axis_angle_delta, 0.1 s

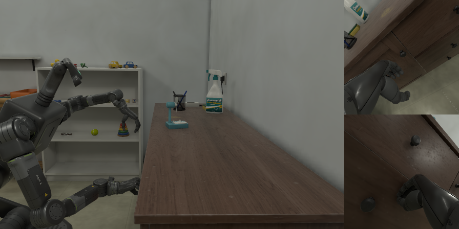R 629 22 481, 79 0 -62, 62 0 79, 0, tips 15 39 123, 21 49 124, 4 45 123, -12 51 122, -28 53 109. L 504 416 702, -11 0 -99, -99 0 11, 52, tips 15 -14 124, 21 -81 125, 4 -81 125, -13 -81 122, -27 -83 109. Base. Camera 706 -1235 1108, 3 98 -18, 100 -3 1

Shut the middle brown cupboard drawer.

right position: 1.0 0.0 0.0; rotation: -0.44 0.61 0.66 0.1; thumb: 0.0 0.3 -0.1; index: 0.0 0.2 0.1; middle: -0.1 0.5 0.2; ring: 0.0 0.1 0.0; little: 0.0 0.1 0.0
left position: 0.0 0.0 0.0; gripper: 5.2; thumb: 0.0 0.0 0.0; index: 0.0 0.0 0.0; middle: 0.0 0.0 0.0; ring: 0.0 0.0 0.0; little: -0.1 0.0 0.0
base: 0.0 0.0 0.0
